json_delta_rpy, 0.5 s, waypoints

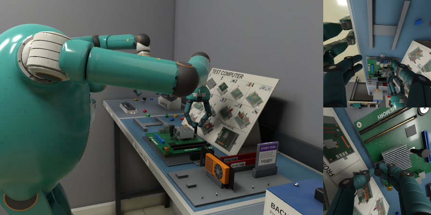R 528 -76 926, 0 0 -100, -93 37 0, 7, tips 0 -13 145, 12 11 146, -12 12 146. L 407 166 1013, 0 -38 -93, 100 0 0, 68, tips 0 43 145, 12 -42 147, -12 -42 147. Base. Camera 45 -966 1223, 35 91 -23, 94 -35 2

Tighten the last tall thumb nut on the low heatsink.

{"right": {"position": {"x": -3.1, "y": 0.3, "z": 0.9}, "rotation": {"roll": -0.1, "pitch": -0.1, "yaw": -58.8}, "grip": 0.00, "thumb": {"thumb_x": 0.0, "thumb_y": 11.5, "thumb_z": -5.1}, "index": {"index_x": 0.0, "index_y": -7.3, "index_z": -3.1}, "middle": {"middle_x": 0.0, "middle_y": -9.5, "middle_z": -3.9}}, "left": {"position": {"x": -0.4, "y": 0.3, "z": -0.1}, "thumb": {"thumb_x": 0.0, "thumb_y": 0.2, "thumb_z": 0.0}, "middle": {"middle_x": 0.0, "middle_y": -0.8, "middle_z": 0.0}}}
